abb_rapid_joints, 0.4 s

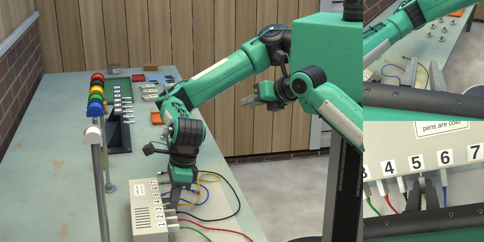R joints 61 32 -63 89 52 -100 89, 668 -210 43, 16 -15 -98, -67 -74 1, 9. L joints 59 17 -59 122 -103 61 -26, 395 -151 261, -10 -88 -47, -90 28 -33, 22. Torso joints 597. Camera 1476 520 700, -71 -61 -36, -64 77 -3
T_ROB_R: MoveAbsJ [60.8,31.6,-62.5,89.2,52.1,-100.1,89.1], vmax, fine, tool0;
T_ROB_R: g_MoveTo 8.7;
T_ROB_L: MoveAbsJ [59.3,16.6,-58.7,122.5,-102.5,60.5,-26.0], vmax, fine, tool0;
T_ROB_L: g_MoveTo 21.7;
Set_torso [596.8];

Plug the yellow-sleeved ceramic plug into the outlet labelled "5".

T_ROB_R: MoveAbsJ [61.0,31.7,-62.6,88.4,51.8,-99.7,88.5], vmax, fine, tool0;
T_ROB_R: g_MoveTo 0.0;
T_ROB_L: MoveAbsJ [59.3,16.6,-58.7,122.3,-102.5,60.5,-26.1], vmax, fine, tool0;
